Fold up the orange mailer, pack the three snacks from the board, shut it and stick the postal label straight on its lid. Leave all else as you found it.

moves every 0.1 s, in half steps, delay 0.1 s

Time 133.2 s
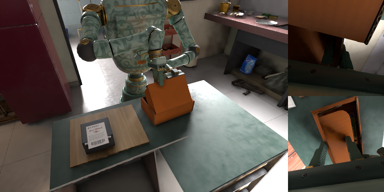C538 R516606411512594469464533588044e439563413 L551618418542510410590503543015e583608514

L493500516500502500500
L479502545
L470502570e495512540
L467502582e493512547
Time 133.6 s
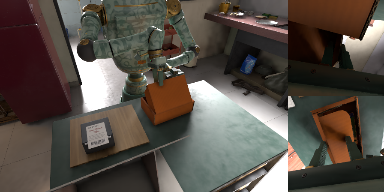C538 R516606411512595470464532588044e439563413 L549618422541510409591503542015e583609517

L487500571500500500500e507502546
L519498551504504498500e533486540
L546494523514516493500e574452527
L554490500527536484500
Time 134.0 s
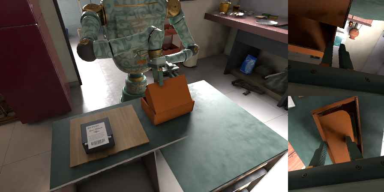C538 R516606412512595470464532588044e439563413 L547618436540511409591503540015e586609527

L553490485537552480500
L550492475543560479500
L546500461543562483500
L542508441541564487500
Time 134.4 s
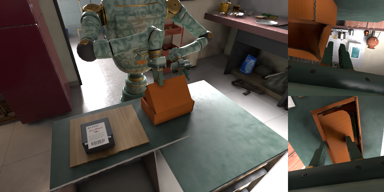C538 R516606412512595470464532588044e439563413 L558616434512530405598484507015e608586529

L538510435536560492500
L532504444528548496500
L525504454524540498500
L521504461522536499500e503410430
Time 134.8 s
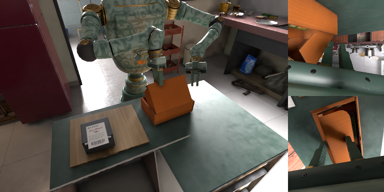C538 R516606411512595470464532588044e439563413 L565618423478552418591481463015e617564523

L518498471512524497500e499442454
Le499488490
Le499524508
L500500502502500500500e499534518
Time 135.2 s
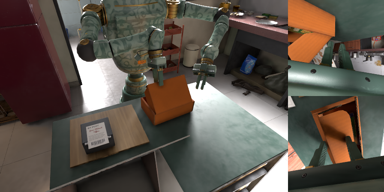C538 R516606411512595470464532588044e439563413 L569618417465559427583484447015e618553515

Le497538520
Le495542520
R500502498 Le495540518
Le493544518
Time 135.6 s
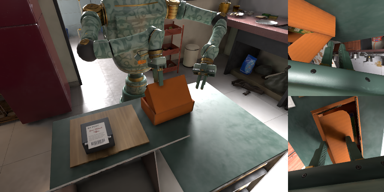C538 R516606411512595470464532588044e439563413 L569618417465560428583484447015e617561519

Le489546519
Le487548519
Le485548517
Le483550515
